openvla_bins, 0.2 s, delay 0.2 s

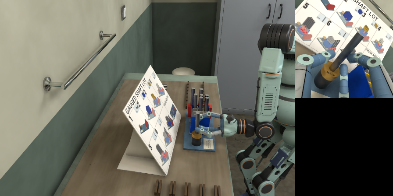R 210 110 1135, -99 -3 16, 15 -56 82, 26, tips 0 -29 147, 12 10 145, -16 9 144. Base. Camera 750, -3 -88 -47

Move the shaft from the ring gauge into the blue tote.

129 122 123 110 131 96 72 128 129 128 127 127 128 127 128 128 128 128 128
